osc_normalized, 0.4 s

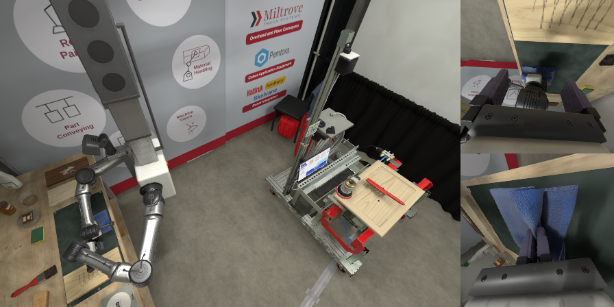R 439 124 45, 10 -56 -83, -17 81 -56, 6. L 420 326 189, 0 -34 -94, 100 0 0, 94. Base. Camera -93 970 1428, -28 -59 -76, -91 41 1

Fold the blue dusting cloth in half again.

[-0.007, 0.029, 0.031, -0.001, 0.001, -0.002, 0.03, 0.000, 0.000, 0.000, 0.000, 0.000, 0.000, -1.00, 0.000, 0.000, 0.000]
